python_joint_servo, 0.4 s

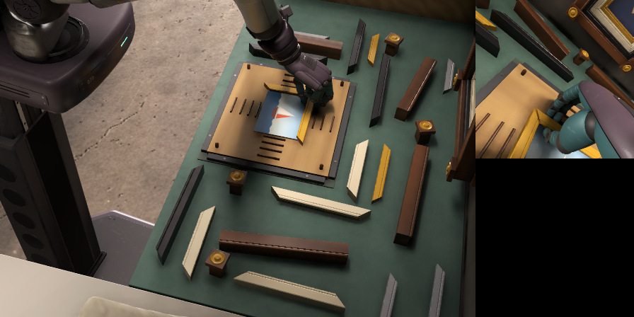R joints -15 75 38 96 54 -52 -53, 479 331 34, 2 -2 -100, 99 13 2, 15, tips 15 30 124, 23 61 126, 6 60 126, -10 43 56, -22 42 51. Torso joints 852. Base. Camera 723 -717 1043, -25 61 -75, 92 38 0
arm.servo_j([-0.267, 1.314, 0.657, 1.681, 0.939, -0.904, -0.926])
arm.gripper.move(0.015)
arm.move_thumb(0.015, 0.030, 0.124)
arm.move_index(0.023, 0.061, 0.126)
arm.move_middle(0.006, 0.060, 0.126)
arm.move_ring(-0.010, 0.043, 0.056)
arm.move_little(-0.022, 0.042, 0.051)
torso.move(0.852)
base.move(0.000, 0.000, 0.000)

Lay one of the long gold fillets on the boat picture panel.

arm.servo_j([-0.249, 1.274, 0.663, 1.696, 0.967, -0.888, -0.954])
arm.gripper.move(0.030)
arm.move_thumb(0.015, 0.023, 0.124)
arm.move_index(0.023, 0.068, 0.125)
arm.move_middle(0.006, 0.069, 0.125)
arm.move_ring(-0.010, 0.041, 0.062)
arm.move_little(-0.021, 0.040, 0.056)
